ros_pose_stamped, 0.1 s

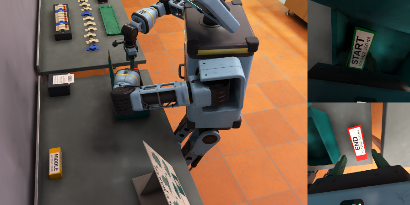R 369 -317 912, -1 1 -100, 38 -92 -1, 75. L 333 -30 842, -1 0 -100, 27 -96 0, 47. Base. Camera 235 967 1876, -1 -71 -71, -100 -4 6
right_pose: {position: {x: 0.3695, y: -0.3175, z: 0.9119}, orientation: {x: -0.981, y: -0.195, z: 0.003, w: 0.004}}
right_gripper: {position: 0.0746}
left_pose: {position: {x: 0.3325, y: -0.0302, z: 0.8423}, orientation: {x: -0.991, y: -0.134, z: 0.003, w: 0.002}}
left_gripper: {position: 0.0466}
base: {forward: 0.0000, left: 0.0000, turn_left: 0.000}

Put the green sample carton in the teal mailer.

right_pose: {position: {x: 0.3694, y: -0.3174, z: 0.9121}, orientation: {x: -0.981, y: -0.195, z: 0.003, w: 0.004}}
left_pose: {position: {x: 0.3325, y: -0.0302, z: 0.8363}, orientation: {x: -0.991, y: -0.135, z: 0.003, w: 0.002}}
left_gripper: {position: 0.0566}
base: {forward: 0.0000, left: -0.0001, turn_left: 0.000}
